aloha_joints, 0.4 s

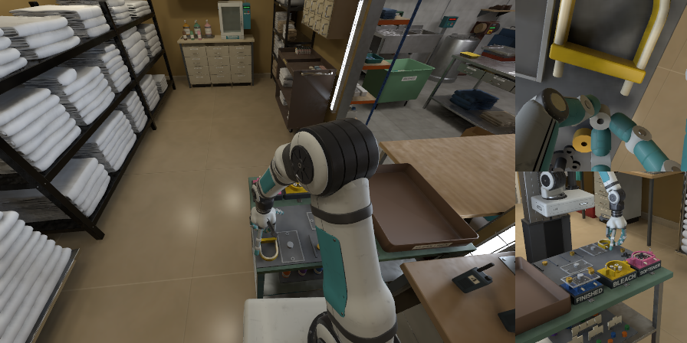R joints -20 28 122 0 30 -37, 468 153 898, 0 0 -100, 54 84 0, 15, tips 0 -15 147, 108 -35 134, 9 12 147, -10 13 146, -108 -35 133. Torso joints 723. Base. Camera 24 187 1673, 72 -2 -70, -2 -100 0
[-0.357, 0.494, 2.132, 0.000, 0.516, -0.643, 0.09, 0.000, -0.015, 0.147, 0.108, -0.035, 0.134, 0.009, 0.012, 0.147, -0.010, 0.013, 0.146, -0.108, -0.035, 0.133, 0.723, 0.000, 0.000, 0.000]

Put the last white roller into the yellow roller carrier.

[-0.233, 0.494, 2.003, 0.000, 0.644, -0.787, 0.00, 0.000, -0.013, 0.145, 0.109, -0.035, 0.132, 0.007, 0.010, 0.146, -0.009, 0.012, 0.146, -0.108, -0.035, 0.133, 0.723, 0.000, 0.000, 0.000]
